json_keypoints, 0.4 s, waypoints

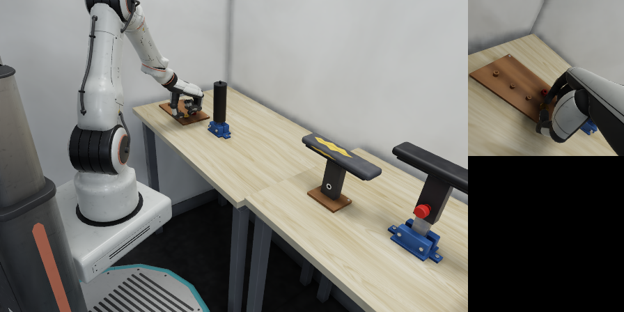R 640 234 759, 4 -1 -100, 97 -25 4, 7, tips 25 44 155, 26 83 157, 9 62 96, -14 57 86, -30 57 77. Base. Camera -379 -671 1424, 71 46 -53, 57 -82 4
{"arm": {"points": [635.0, 234.7, 879.2, 626.8, 237.0, 758.8, 653.3, 230.2, 759.9], "thumb": [24.5, 43.7, 154.5], "index": [25.5, 83.2, 157.3], "middle": [9.1, 61.6, 96.2], "ring": [-13.6, 56.9, 86.0], "little": [-29.8, 57.0, 77.4]}, "base": [0.0, 0.0, 0.000]}

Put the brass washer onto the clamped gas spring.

{"arm": {"points": [635.1, 234.4, 888.0, 630.6, 235.8, 767.7, 649.9, 230.8, 768.6], "thumb": [24.6, 47.7, 152.9], "index": [26.3, 78.6, 154.8], "middle": [9.1, 62.5, 96.2], "ring": [-14.6, 58.7, 85.9], "little": [-30.2, 56.8, 78.2]}, "base": [0.0, 0.1, 0.000]}
